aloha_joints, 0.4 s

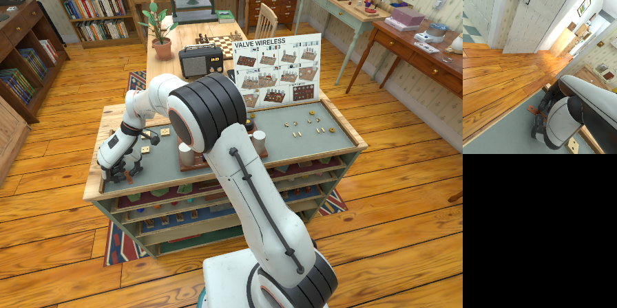R joints -28 38 86 26 72 -129, 525 412 6, -2 3 -100, -38 93 4, 1, tips 24 50 155, 26 81 157, 9 61 105, -14 57 93, -30 56 85. Torso joints 461. Base. Camera 16 141 673, 62 -14 -77, -23 -97 0
[-0.489, 0.656, 1.503, 0.452, 1.254, -2.248, 0.00, 0.024, 0.050, 0.155, 0.026, 0.081, 0.157, 0.009, 0.061, 0.105, -0.014, 0.057, 0.093, -0.030, 0.056, 0.085, 0.461, 0.000, 0.000, 0.000]

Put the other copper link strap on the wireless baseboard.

[-0.488, 0.647, 1.509, 0.449, 1.251, -2.243, 0.00, 0.025, 0.054, 0.152, 0.026, 0.076, 0.154, 0.009, 0.062, 0.097, -0.014, 0.057, 0.087, -0.029, 0.057, 0.078, 0.461, 0.000, 0.000, 0.000]
